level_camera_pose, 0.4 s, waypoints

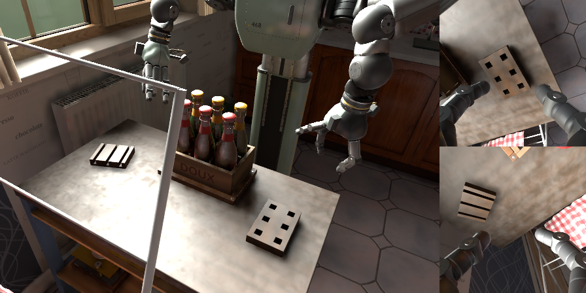R -193 417 866, -23 95 -22, 40 -11 -91, 50, tips 0 -35 145, 23 103 129, 0 33 146, -23 103 129. L 290 450 615, -5 99 10, 46 11 -88, 51, tips 0 35 145, 23 -101 131, 0 -33 147, -23 -103 129. Base. Camera 702, 3 57 82, 100 -5 0
R452604467477595478540489409050t500500500i500500500m500500500r500500500 L572612404495599510546511412051t500500500i500500500m500500500r500500500 B500500500

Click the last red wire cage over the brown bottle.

R418608479500599486567489426051r500499500 L573612404495599509546511412051i500498498
